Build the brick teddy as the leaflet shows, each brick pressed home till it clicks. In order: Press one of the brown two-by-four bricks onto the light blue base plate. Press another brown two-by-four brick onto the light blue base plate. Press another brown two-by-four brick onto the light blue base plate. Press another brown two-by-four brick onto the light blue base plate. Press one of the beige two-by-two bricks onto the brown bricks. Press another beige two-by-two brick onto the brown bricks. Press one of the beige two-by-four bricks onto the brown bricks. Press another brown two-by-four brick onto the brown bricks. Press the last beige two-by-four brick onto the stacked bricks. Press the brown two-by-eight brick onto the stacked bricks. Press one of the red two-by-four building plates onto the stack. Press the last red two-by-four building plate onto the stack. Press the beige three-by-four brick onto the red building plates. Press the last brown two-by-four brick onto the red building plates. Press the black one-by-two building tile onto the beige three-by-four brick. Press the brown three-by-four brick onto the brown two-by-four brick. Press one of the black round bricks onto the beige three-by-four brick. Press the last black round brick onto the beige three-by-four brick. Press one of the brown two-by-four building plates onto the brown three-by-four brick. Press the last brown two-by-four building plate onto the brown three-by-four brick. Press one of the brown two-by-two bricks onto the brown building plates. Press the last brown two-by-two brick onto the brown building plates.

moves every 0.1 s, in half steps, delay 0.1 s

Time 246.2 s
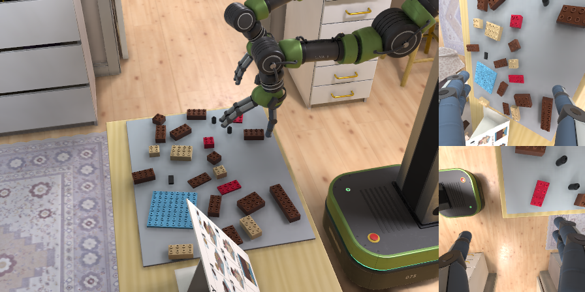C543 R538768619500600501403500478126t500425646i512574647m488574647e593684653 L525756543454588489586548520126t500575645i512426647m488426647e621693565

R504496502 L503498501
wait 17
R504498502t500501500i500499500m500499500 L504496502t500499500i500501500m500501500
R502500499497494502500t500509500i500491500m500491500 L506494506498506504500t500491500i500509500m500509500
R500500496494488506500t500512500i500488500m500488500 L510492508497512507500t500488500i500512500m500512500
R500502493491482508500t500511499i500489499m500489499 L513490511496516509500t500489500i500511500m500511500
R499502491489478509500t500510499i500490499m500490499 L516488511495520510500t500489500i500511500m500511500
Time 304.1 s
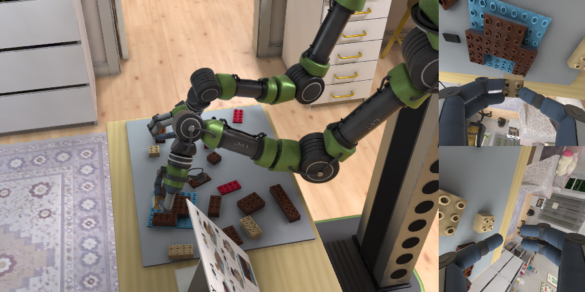C543 R457781558424557470468426441024t500479629i512519630m488520631e568759598 L466779492473596505504506400018t500518630i512483630m488483631e562744506

R494502506588410461500 L494534494491514454500
R495504503583414448500 L502524499495504473500
R494508501578422439500 L504512500499500487500
R495522499564440436500
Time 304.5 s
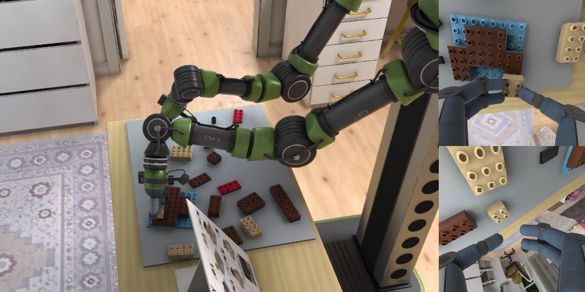C543 R456782559456586475497471404024t500479629i512519630m488520631e553750591 L465784491499600500495500400018t500518630i512483630m488483631e553735507

R496536498550460439500
R499540498534478449500
R500534500523490460500
R501522502513498476500
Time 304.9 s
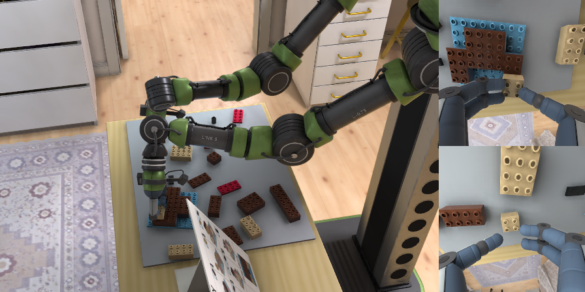C543 R455788559492600495515496401024t500479629i512519630m488520631e539736583 L465785491500600500495500400018t500518630i512483630m488483631e552735507

hold
R504502502 Li500508497m500511494
hold
hold
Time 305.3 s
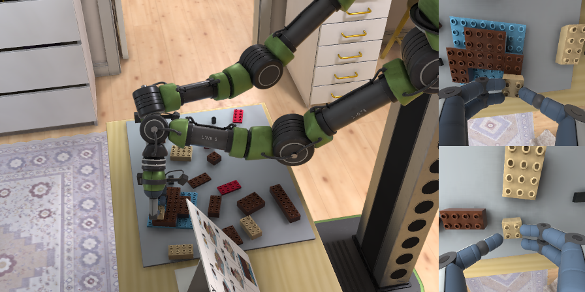C543 R456791559500600499515499401024t500479629i512519630m488520631e536732581 L465785491500600500495500400018t500518630i512483630m488483631e553735507

hold
R502504499 L501500502
R503508498 L501504502500502500500
R502510496500498500500 L502506503
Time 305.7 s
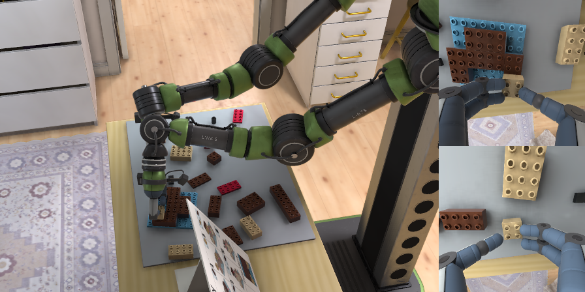C543 R456791559500600499515499401024t500479629i512519630m488520631e536732581 L465785491500600500495500400018t500518630i512483630m488483631e552735507

R502512496 L504506502
R503510498 L503506501
R504510500503500501500 L503508501
L503510501
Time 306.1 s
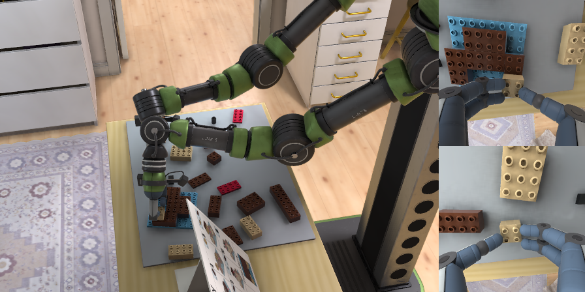C543 R456793559500600500515500401024t500479629i512519630m488520631e536731581 L465786491500600500494500400018t500518630i512483630m488483631e553735507

R503502501t500504500i500496500m500496500 L503514501
R503500501500500500500t500505500m500495500 L504516500503500501500
Rt500505500i500496500m500495500 L504520500506500499500
Rt500501500i500500501m500499500 L503524498509500499500
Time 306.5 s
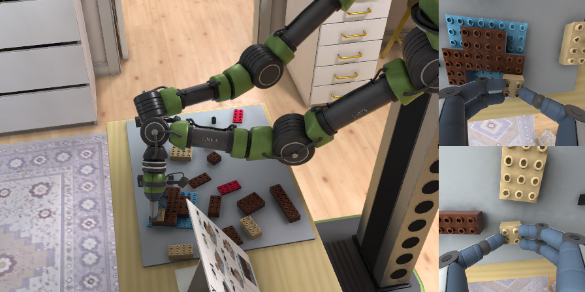C543 R456794559500600500515500401018t500482630i512517631m488517631e536731580 L465787491500600501495501400018t500518629i512483630m488483630e553735507

Rt500505497i500497498m500497498 L502526499511500498500
Rt500510494i500493496m500493496
Rt500513492i500491495m500491495 Li500510496m500510496
L503514501499500498500
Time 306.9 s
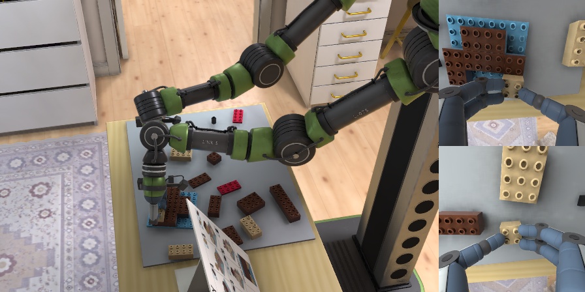C543 R456794559500600500515500401018t500482630i512517631m488517630e536731580 L465788491500600505495505400018t500518628i512482630m488482630e552734506

Ri500490495m500490496 L504508502496500498500
L504504502493500500500
L504500502491500501500
hold
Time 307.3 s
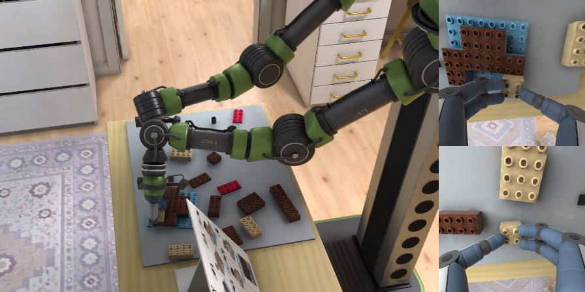C543 R456794559500600500515500401018t500482630i512517631m488517630e536731580 L465788491500600502495502400018t500518629i512483630m488483630e552735507

hold
L503500501497500499500
hold
hold
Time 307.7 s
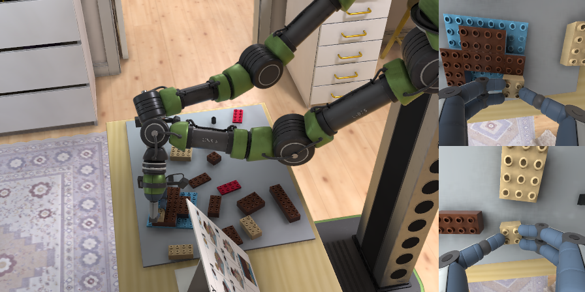C543 R456794559500600500515500401018t500482630i512517631m488517630e536731580 L465788491500600500495500400018t500518629i512483630m488483630e553735507

hold
Lt500493496i500505498m500505498
L504498500t500500499i500501500m500501500
Lt500502500i500498500m500498500
L503494501t500502500
L503478501
R503498501 L509460499500504500500
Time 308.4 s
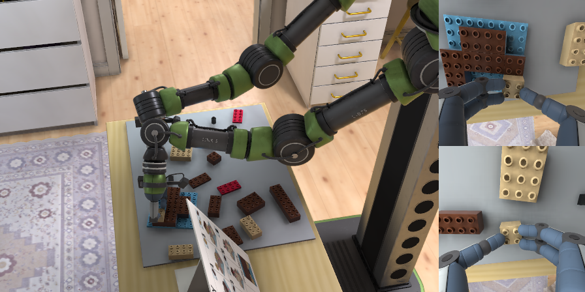C543 R456794558500600500515500401018t500482630i512517631m488517630e536731580 L465788491500600499495500400021t500520629i512482630m488482630e553735507

R503482501 L538450498500516500500i500499500m500499500
R505464497500496500500 L577452496500532500500
R510442473500474500500 L612464493500546500500
R519430442500448500500 L633476492500554500500i500499500
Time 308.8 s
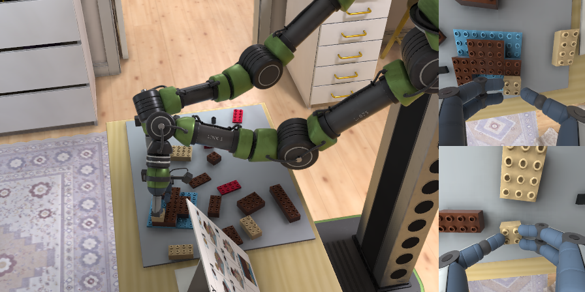C543 R456791558500600500517500401018t500482630i512517631m488517631e537732580 L472780491500600500484500401023t500521629i512481630m488481630e562745507

R525434410500418500500 L641486490500558500500
R530444391500400500500 L639492491502558499500
R531456378500388500500 L623498491502552499500
R531466374498384501500 L605500492500544500500
